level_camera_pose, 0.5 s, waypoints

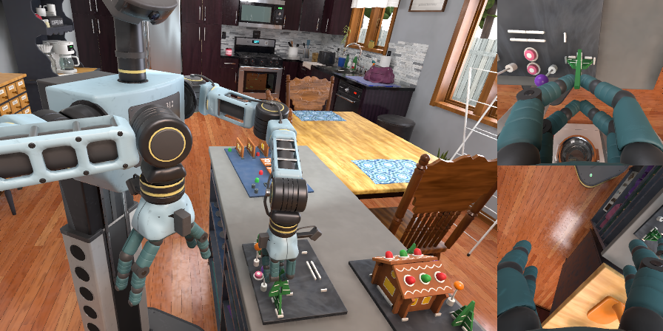R -103 363 369, 0 100 0, 66 0 75, 112, tips 19 -66 131, 19 66 131, -19 66 131, -19 -66 131. L 103 529 528, 0 100 2, 22 2 -98, 0, tips 19 5 131, 19 -11 131, -19 -6 130, -19 6 130. Base. Camera 653, 3 43 90, 100 -8 0
R474591342500600500566500575112t500500500i500500500m500500500r500500500 L526632382500600502522502402000t500500500i500500500m500500500r500500500 B500500500

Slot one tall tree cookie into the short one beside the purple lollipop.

L526636382500600502522502402000t500490495i500517492m500513493r500487493
